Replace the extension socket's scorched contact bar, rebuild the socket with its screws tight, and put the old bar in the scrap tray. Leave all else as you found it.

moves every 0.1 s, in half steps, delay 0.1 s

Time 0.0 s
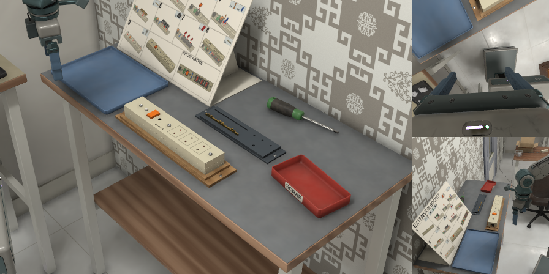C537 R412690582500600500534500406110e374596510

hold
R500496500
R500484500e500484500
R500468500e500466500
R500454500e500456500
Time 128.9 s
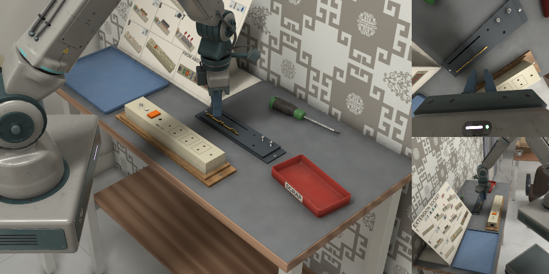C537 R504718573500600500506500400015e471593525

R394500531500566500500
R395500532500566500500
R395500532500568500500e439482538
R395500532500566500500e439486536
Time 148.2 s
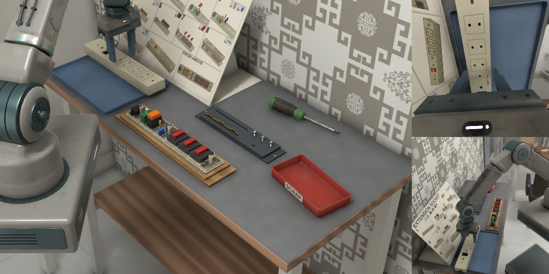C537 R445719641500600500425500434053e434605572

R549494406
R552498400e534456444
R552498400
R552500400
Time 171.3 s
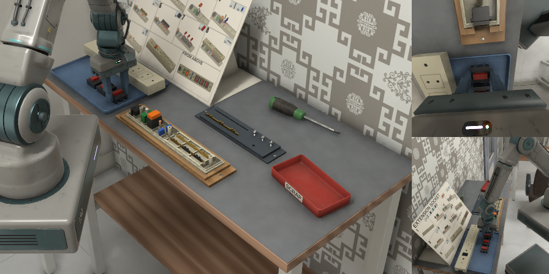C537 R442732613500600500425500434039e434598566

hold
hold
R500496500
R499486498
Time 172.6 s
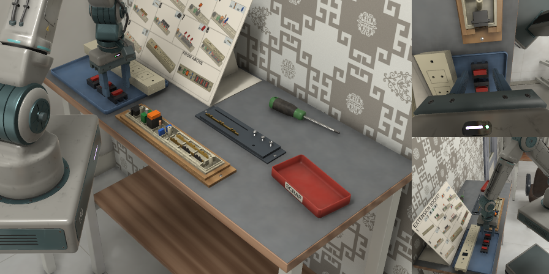C537 R442727613500600500425500434053e433595563

R512464486500500500500
R524452471
R543460447
R562478429
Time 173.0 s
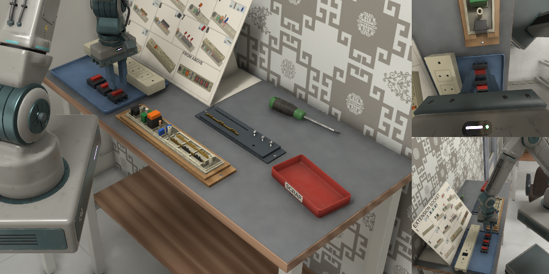C537 R445720609500600500425500434023e434589555

R571492418
R571498418
R571500418
R571500418
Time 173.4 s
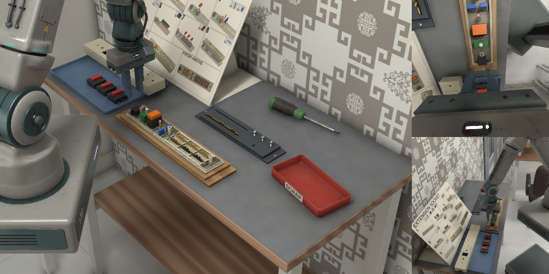C537 R457718594500600500425500434023e439586547

R571500418
R570500416
R571500418
R571500418e540496449
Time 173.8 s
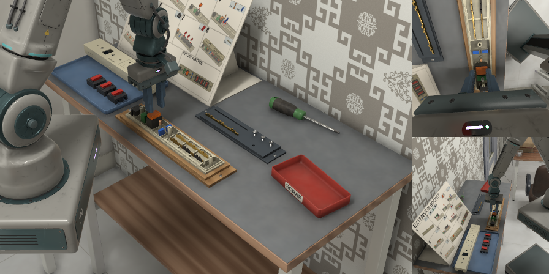C537 R472718576500600500425500434023e447583538

R571502418
R568504423
R554514437
R538522456
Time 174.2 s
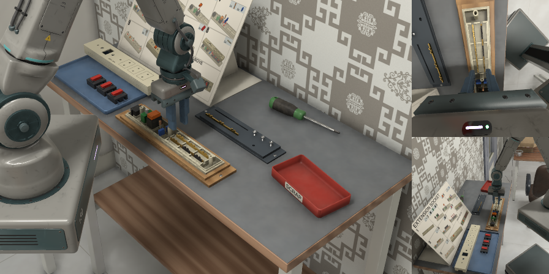C537 R487719557500600500425500434023e456583526

R521520478
R507514493
hold
hold
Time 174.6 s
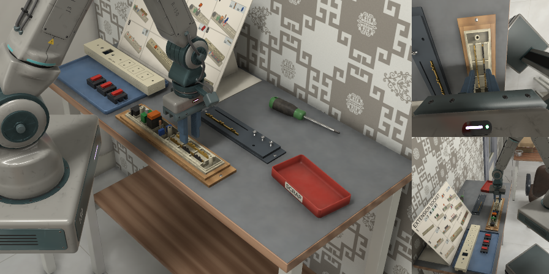C537 R491722552500600500425500434023e459585526

R500500500
hold
R499500498500500500488
R493502493
R486506488
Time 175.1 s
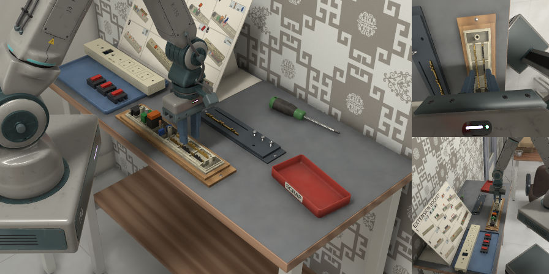C537 R491723552500600500425500434011e459585526

R489514491
R496522498
R500524500
R500520500
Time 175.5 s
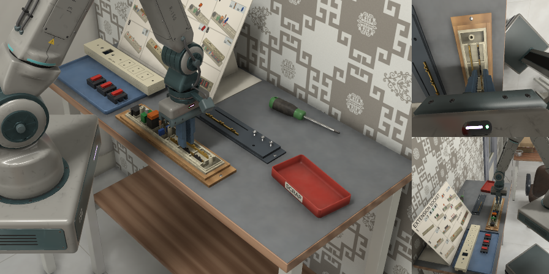C537 R489726551500600500425500434011e461587528

R500510500
hold
hold
R500500500500500500488
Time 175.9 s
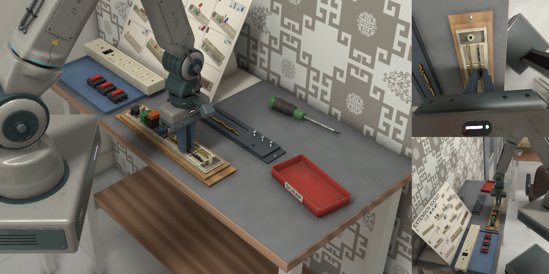C537 R489728551500600500425500434011e462588528

hold
hold
hold
hold
R499494498
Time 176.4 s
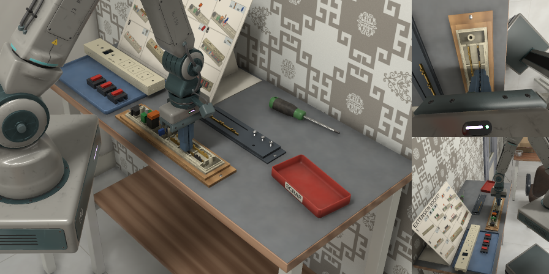C537 R489728551500600500425500434001e462588528

R499486498
R500480500
R501478502
R507468507
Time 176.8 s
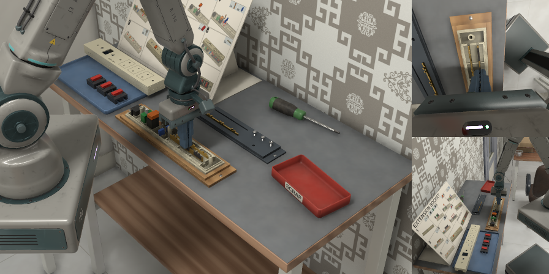C537 R489725551500600500425500434001e460586527

R516462518
R532466541
R547478562
R556490576
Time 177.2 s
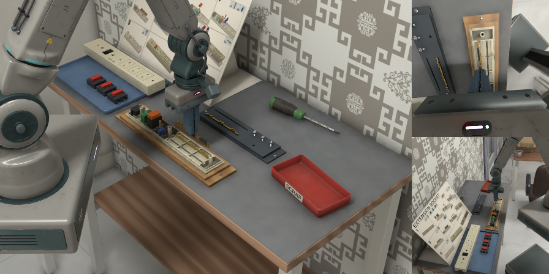C537 R495718559500600500424500434001e458585527

R558496579
R560498578
R559502576e538540532
R556516573
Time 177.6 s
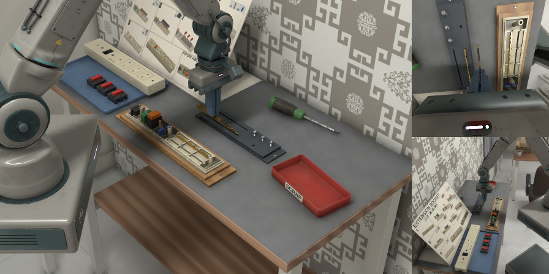C537 R506717573500600500425500434001e463590533

R551528565502498499500
R532540546
R516542523
R506532505
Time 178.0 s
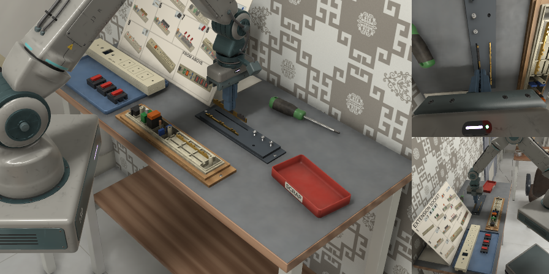C537 R515724584500600500425500434001e471600540

R503518500
hold
hold
hold
